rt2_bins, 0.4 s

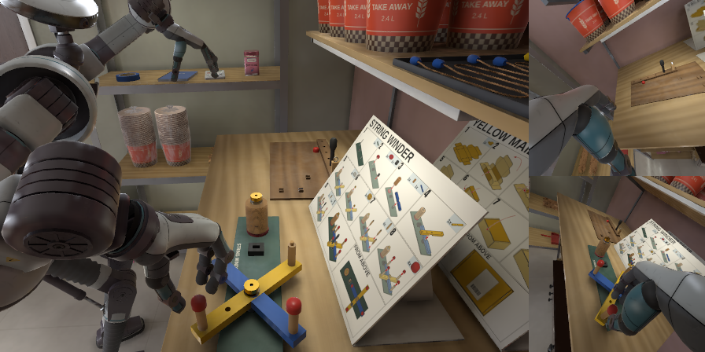R 301 -774 1034, 0 0 -100, 91 42 0, 32, tips 21 32 154, 34 84 154, 9 84 155. L 509 15 1203, 0 0 -100, -100 0 0, 119, tips 21 14 152, 30 -130 154, 6 -130 154. Camera 270 -1134 1406, 35 81 -47, 91 -41 -2

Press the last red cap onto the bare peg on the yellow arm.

0 144 157 139 128 128 128 194 128 129 128 128 128 129 128 128 128 128 128 128 128 128 128 0 128 128 128 128 128 128 128 128 128
